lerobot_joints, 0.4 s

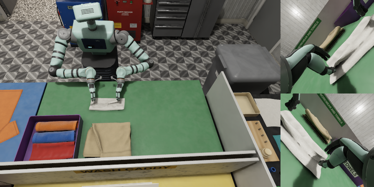R joints 73 28 -65 108 39 -106 110, 562 25 851, 41 2 -91, 90 14 41, 34, tips 12 16 105, 18 62 105, 3 63 105. L joints 37 56 -30 127 36 -84 81, 554 215 849, 41 1 -91, -91 7 -40, 35, tips 12 -16 105, 18 -63 106, 4 -63 105. Torso joints 161. Base. Camera 1296 312 1953, -58 5 -81, 2 100 5
{"right_j1.pos": 72.9, "right_j2.pos": 28.0, "right_j3.pos": -64.6, "right_j4.pos": 107.9, "right_j5.pos": 38.7, "right_j6.pos": -106.0, "right_j7.pos": 109.9, "right_grip.pos": 42, "right_thumb_x.pos": 12.3, "right_thumb_y.pos": 16.0, "right_thumb_z.pos": 104.7, "right_index_x.pos": 17.6, "right_index_y.pos": 62.4, "right_index_z.pos": 105.3, "right_middle_x.pos": 3.5, "right_middle_y.pos": 63.1, "right_middle_z.pos": 105.5, "left_j1.pos": 37.5, "left_j2.pos": 55.6, "left_j3.pos": -30.1, "left_j4.pos": 126.8, "left_j5.pos": 35.6, "left_j6.pos": -83.8, "left_j7.pos": 80.8, "left_grip.pos": 43, "left_thumb_x.pos": 12.3, "left_thumb_y.pos": -15.6, "left_thumb_z.pos": 104.5, "left_index_x.pos": 17.8, "left_index_y.pos": -62.9, "left_index_z.pos": 105.6, "left_middle_x.pos": 3.5, "left_middle_y.pos": -62.9, "left_middle_z.pos": 105.5, "t1.pos": 161.4, "forward.pos": 0.0, "left.pos": 0.0, "turn_left.pos": 0.0}

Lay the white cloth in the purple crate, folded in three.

{"right_j1.pos": 73.1, "right_j2.pos": 28.0, "right_j3.pos": -63.4, "right_j4.pos": 108.2, "right_j5.pos": 41.0, "right_j6.pos": -106.9, "right_j7.pos": 109.5, "right_grip.pos": 50, "right_thumb_x.pos": 12.4, "right_thumb_y.pos": 12.9, "right_thumb_z.pos": 104.7, "right_index_x.pos": 17.6, "right_index_y.pos": 65.2, "right_index_z.pos": 105.3, "right_middle_x.pos": 3.5, "right_middle_y.pos": 65.7, "right_middle_z.pos": 105.4, "left_j1.pos": 38.2, "left_j2.pos": 55.9, "left_j3.pos": -29.6, "left_j4.pos": 127.1, "left_j5.pos": 38.1, "left_j6.pos": -85.3, "left_j7.pos": 80.9, "left_grip.pos": 50, "left_thumb_x.pos": 12.4, "left_thumb_y.pos": -13.0, "left_thumb_z.pos": 104.5, "left_index_x.pos": 17.8, "left_index_y.pos": -65.3, "left_index_z.pos": 105.6, "left_middle_x.pos": 3.6, "left_middle_y.pos": -65.3, "left_middle_z.pos": 105.4, "t1.pos": 161.3, "forward.pos": 0.0, "left.pos": -0.1, "turn_left.pos": 0.0}
